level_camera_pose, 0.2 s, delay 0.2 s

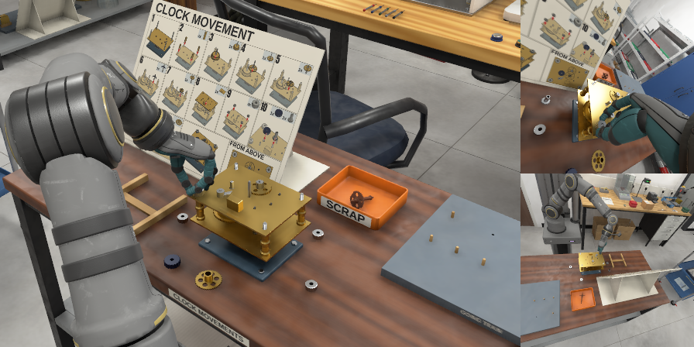R -107 583 798, 0 100 0, 99 1 13, 0, tips 13 32 105, 20 56 105, 4 32 101. Base. Camera 702, 0 57 82, 100 1 0
R473646449500600500599501513000t500500500i500500500m500500500 B500500500

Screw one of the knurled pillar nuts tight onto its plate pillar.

R474646450499600500592500460000t504523490i498491497m500498498
